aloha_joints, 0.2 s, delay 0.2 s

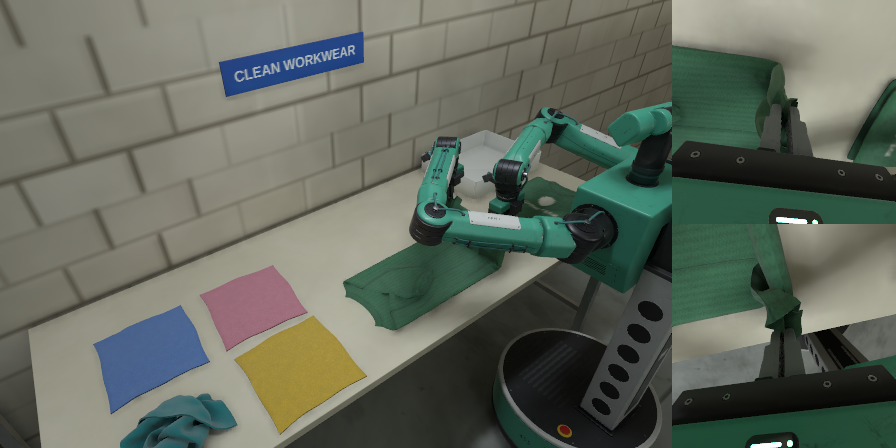R joints 110 -22 -85 89 -67 94 -69, 292 246 179, -2 -13 -99, 1 -99 13, 3. L joints 106 56 -92 110 107 -90 56, 529 251 176, -1 -15 -99, 0 -99 15, 8. Torso joints 507. Base. Camera -367 1295 1025, 69 -43 -58, -56 -83 -5
[1.849, 0.975, -1.604, 1.928, 1.875, -1.579, 0.974, 0.07, 1.927, -0.385, -1.479, 1.552, -1.177, 1.644, -1.199, 0.03, 0.507, 0.000, 0.000, 0.000]

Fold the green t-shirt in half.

[1.847, 0.972, -1.603, 1.928, 1.875, -1.577, 0.976, 0.05, 1.927, -0.383, -1.479, 1.556, -1.176, 1.644, -1.197, 0.03, 0.507, 0.000, 0.001, 0.000]
